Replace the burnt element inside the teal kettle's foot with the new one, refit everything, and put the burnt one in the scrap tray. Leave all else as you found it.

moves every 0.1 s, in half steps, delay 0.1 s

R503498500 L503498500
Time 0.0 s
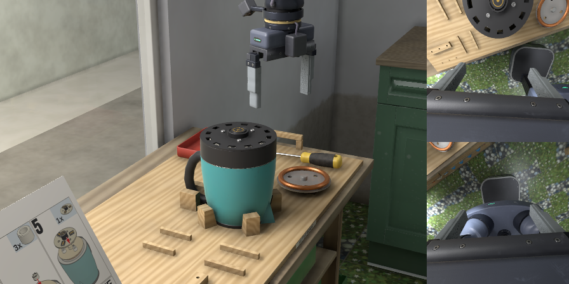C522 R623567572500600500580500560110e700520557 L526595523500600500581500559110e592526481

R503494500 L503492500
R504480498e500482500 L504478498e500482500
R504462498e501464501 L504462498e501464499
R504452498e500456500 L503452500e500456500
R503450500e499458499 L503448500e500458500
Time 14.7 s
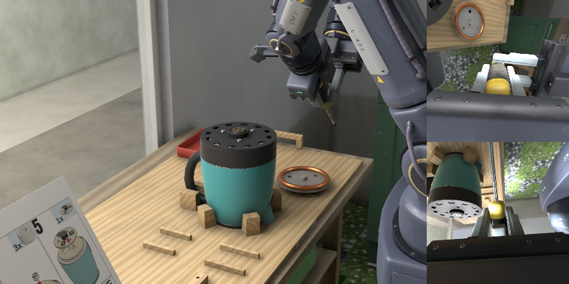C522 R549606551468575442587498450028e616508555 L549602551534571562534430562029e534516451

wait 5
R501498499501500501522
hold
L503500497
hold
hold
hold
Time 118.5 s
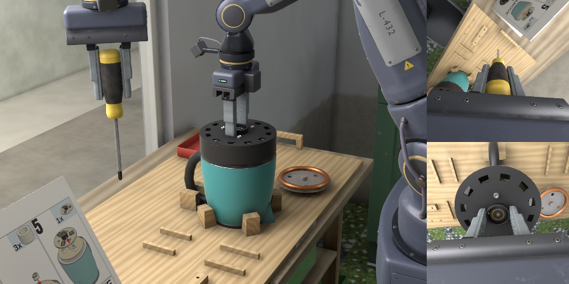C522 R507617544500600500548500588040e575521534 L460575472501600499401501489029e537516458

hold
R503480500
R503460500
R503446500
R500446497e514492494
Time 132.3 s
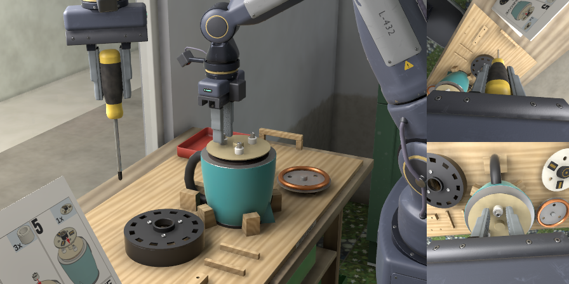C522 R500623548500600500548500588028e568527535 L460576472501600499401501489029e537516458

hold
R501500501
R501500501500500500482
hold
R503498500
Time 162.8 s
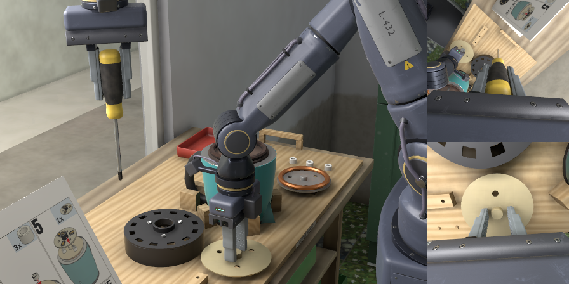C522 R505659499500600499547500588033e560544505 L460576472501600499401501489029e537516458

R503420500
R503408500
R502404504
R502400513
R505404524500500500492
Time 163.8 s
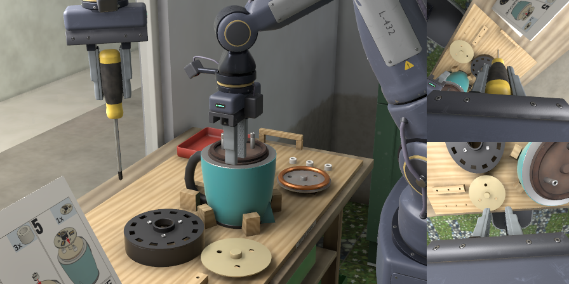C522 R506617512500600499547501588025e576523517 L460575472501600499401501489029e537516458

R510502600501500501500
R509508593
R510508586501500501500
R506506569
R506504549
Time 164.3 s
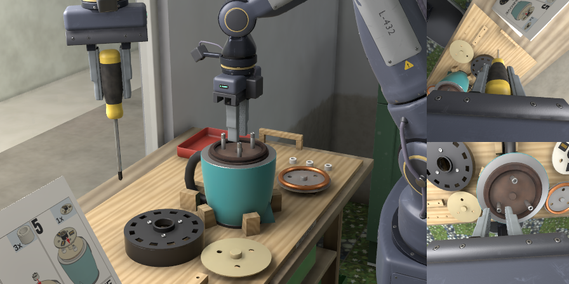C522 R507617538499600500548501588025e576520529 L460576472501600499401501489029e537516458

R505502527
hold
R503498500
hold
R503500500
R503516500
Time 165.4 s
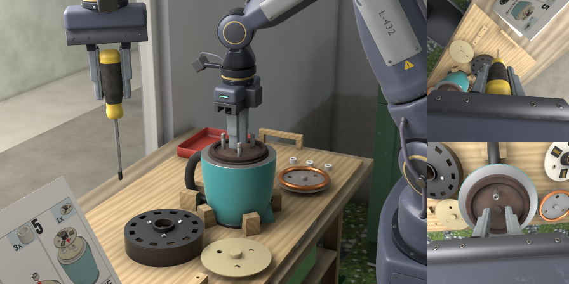C522 R508626544500600500548500588025e572523532 L460576472501600499401501489029e537516458

R504506501
hold
hold
R503498500500500500484
hold
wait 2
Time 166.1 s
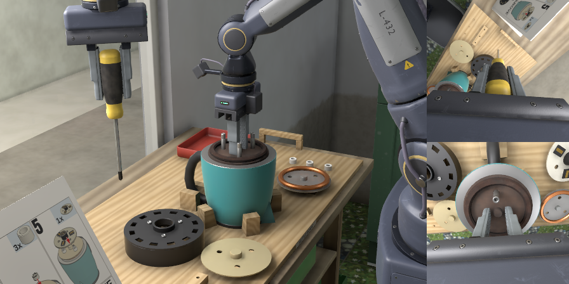C522 R508628544500600500548500588025e571524532 L460575472501600499401501489029e537516458

hold
hold
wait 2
R503480500500500500504
R503460500
R501446501e520486497
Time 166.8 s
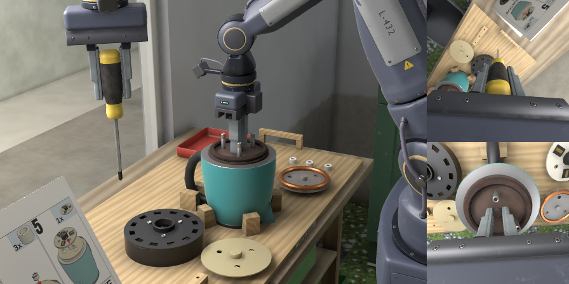C522 R508627544500600500548500588015e572524532 L460576472501600499401501489029e537516458

R502444504e518486498
R499450521e513490509
R497464544
R494480574
R492492594
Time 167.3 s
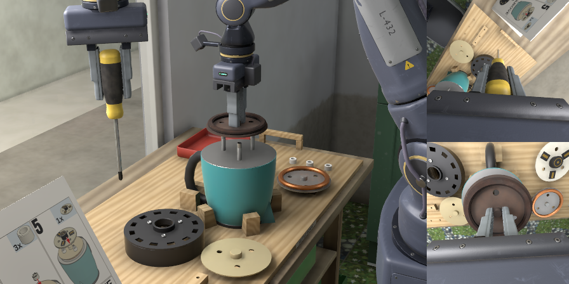C522 R507614549500600500548499588015e576520534 L460575472501600499401501489029e537516458

R491498604
R488498607
R489498602
R489498605501498501500
R489498605
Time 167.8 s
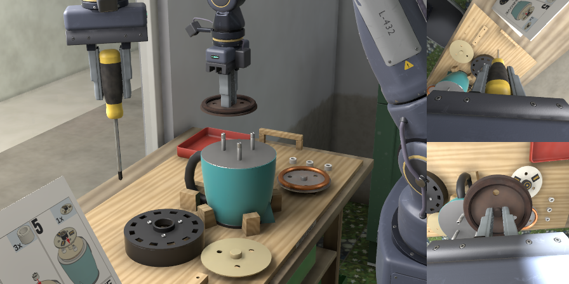C522 R503613575500600500548500588015e571525547 L460575472501600499401501489029e537516458

R489498605
R491498604
R491500604
R489506602
R489518599
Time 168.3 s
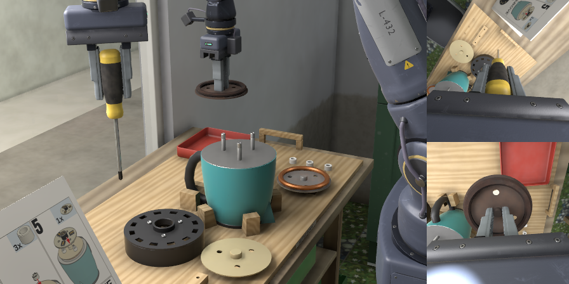C522 R499613607500600500547499588015e563540566 L460575472501600499401501489029e537516458

R492540591
R492560575
R495580553
R497594533
R499598518
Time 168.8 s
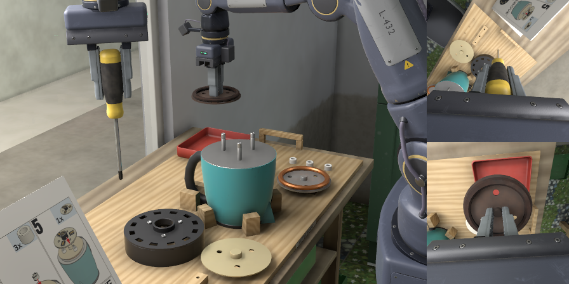C522 R497627626500600500547500588015e559558578 L460575472501600499401501489029e537516458

R500598514
R500596508
R502588504
R501568501
R503546500
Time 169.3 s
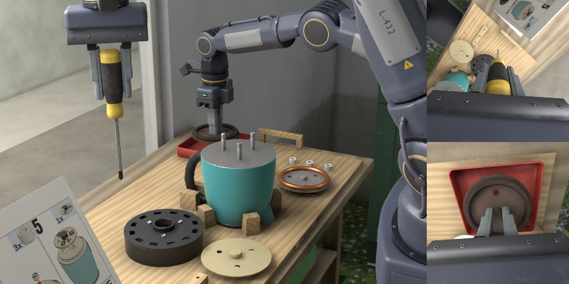C522 R496656630500600500547499588015e556577583 L460575472501600499401501489029e537516458

R501528499
R504520498500498500512
hold
R503500497
hold
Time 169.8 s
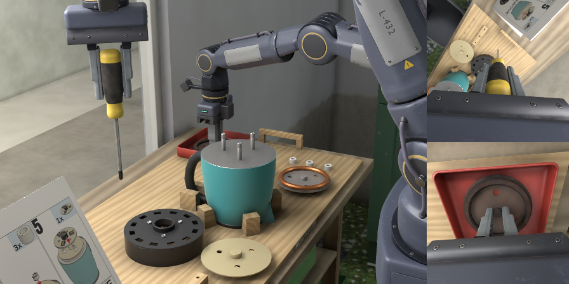C522 R496662630500600501546500589015e556581583 L460575472501600499401501489029e537516458

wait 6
R503498497
hold
hold
hold
R504476498
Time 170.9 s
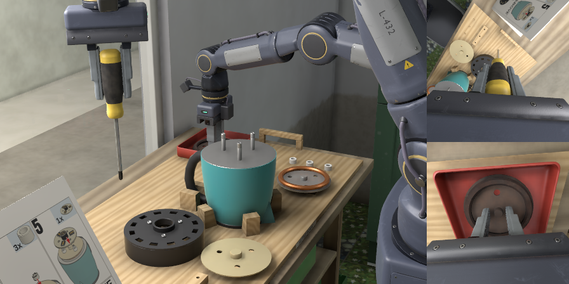C522 R496662630500600501546499589027e555581583 L460575472501600499401501489029e537516458

R507452496500500500506
R514426485e502430480
R526416472e507402469
R542430455500502500500
R559458440
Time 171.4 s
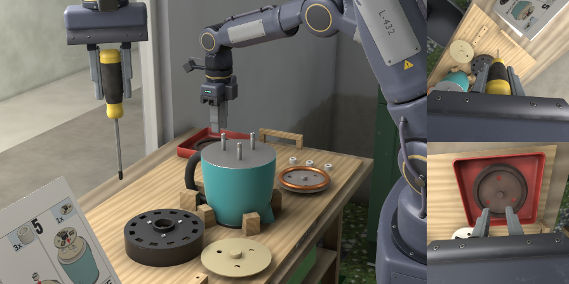C522 R499646626500600501546500589032e557565579 L460575472501600499401501489029e537516458

R570476426
R575492420
R578500417
R578500420
R579500418499502499500
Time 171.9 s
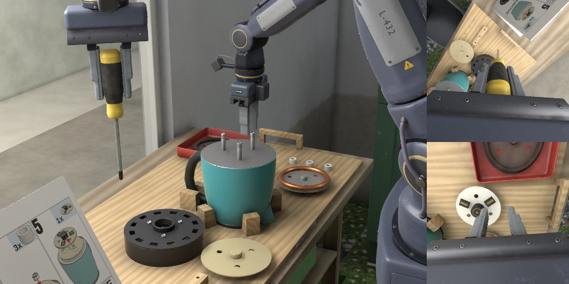C522 R518643606500600501547500588033e566538567 L460575472501600499401501489029e537516458

R578500420e534448458
R577500418
R577500418
R571512427
R563530436
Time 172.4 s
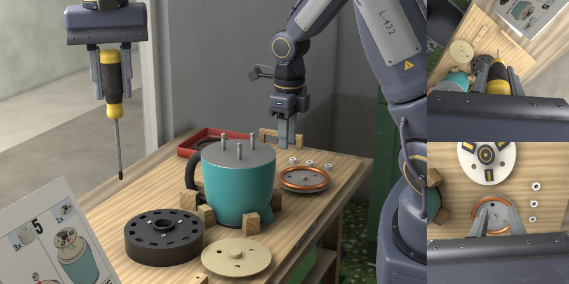C522 R539643584500600501547500588033e577523557 L460575472501600499401501489029e537516458

R540542458
R518548481
R507534496
hold
hold
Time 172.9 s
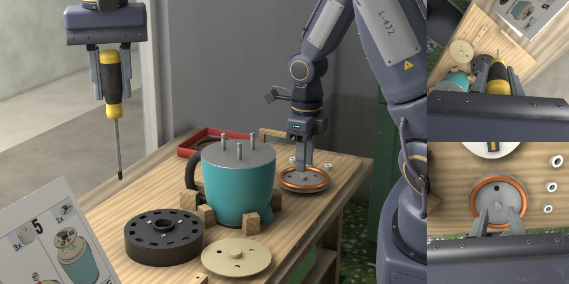C522 R546653577500600500547500588033e575524556 L460576472501600499401501489029e537516458

hold
hold
hold
R500500500
R499500501
hold
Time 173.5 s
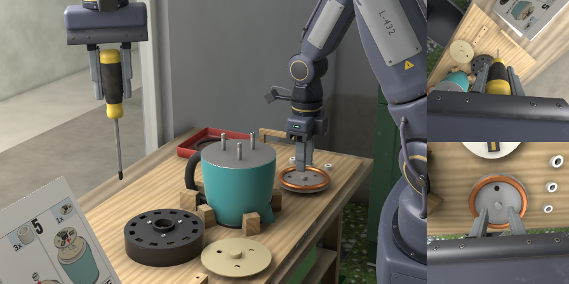C522 R546653577500600500547500588033e575524556 L460575472501600499401501489029e537516458

hold
hold
R504514498
R506526500
R504526501500502500500
R503522500
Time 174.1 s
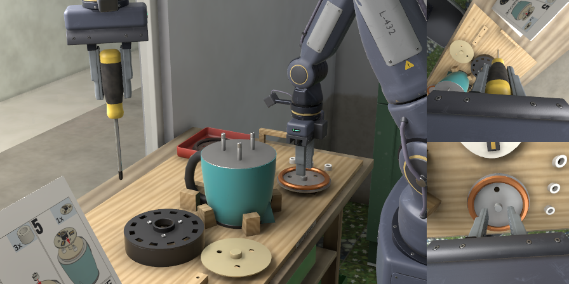C522 R546656577500600500548500588033e572527558 L460575472501600499401501489029e537516458

R501516499
R501510499
R501506501
hold
hold
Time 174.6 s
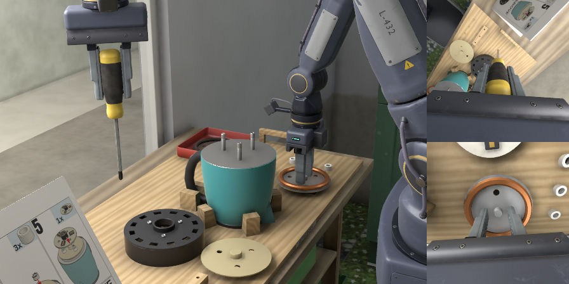C522 R546660577500600500548500588033e570529559 L460575472501600499401501489029e537516458

R501498499499500501476
hold
R503498500
hold
hold
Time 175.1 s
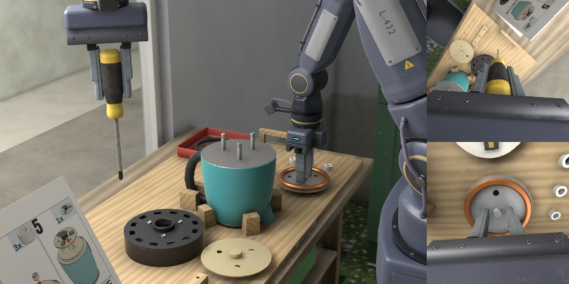C522 R546660577500600500548501588022e571529560 L460575472501600499401501489029e537516458

hold
hold
hold
R501478499
R501454499
R503428500
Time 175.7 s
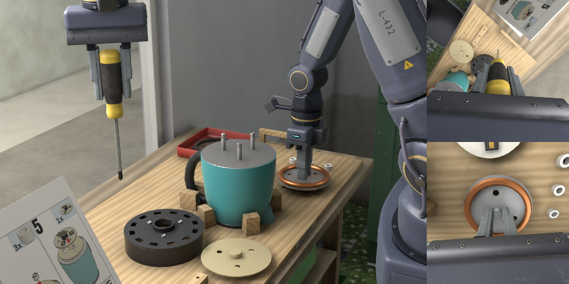C522 R546655577500600500548501588015e574526558 L460575472501600499401501489029e537516458

R503412500
R500400500
R499396499e565456463
R491396492e561462464
R480398481
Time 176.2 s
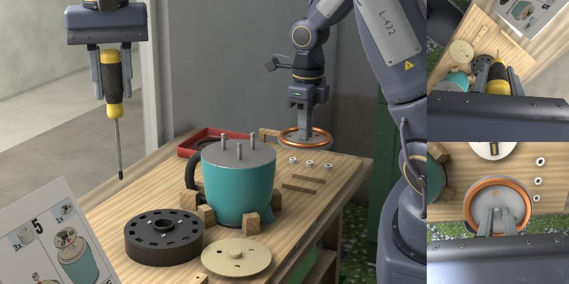C522 R545629576500600499548501588015e591513549 L460575472501600499401501489029e537516458

R464416466
R446434452
R432460441
R424482434
R424498432
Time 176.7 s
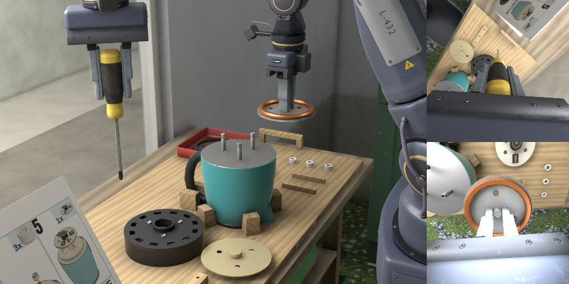C522 R532614565500600500548500588015e593511543 L460575472501600499401501489029e537516458

R426508433
R427510434500502503500
R432508439
R445506451
R462506464e468524476
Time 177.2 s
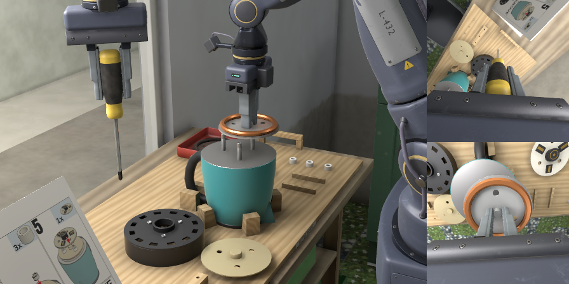C522 R512616547500600500549500587015e580518533 L460575472501600499401501489029e537516458

R481502482
hold
hold
hold
hold
